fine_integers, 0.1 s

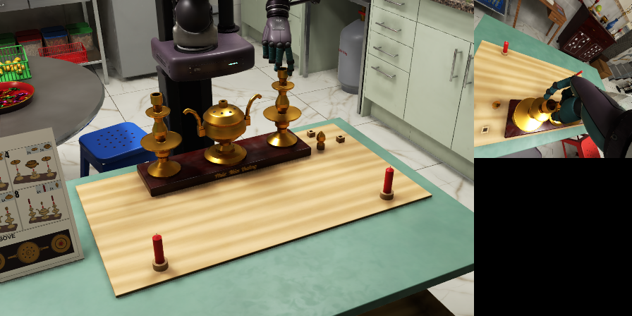R 414 131 261, 0 0 -100, 90 -44 0, 8, tips -2 30 124, 33 61 125, 6 45 69, -10 42 62, -21 40 56. Base. Camera 1680 -517 809, -80 32 -50, 39 92 -3
41381,13133,26076,26623,16652,41,761,-221,3037,12422,3285,6120,12541,629,4476,6893,-964,4187,6211,-2105,4048,5622,0,0,0

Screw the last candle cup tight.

41376,13109,26079,26625,16648,39,0,861,4489,12275,2398,4659,12085,628,4473,6855,-970,4185,6172,-2111,4052,5573,4,-7,-5
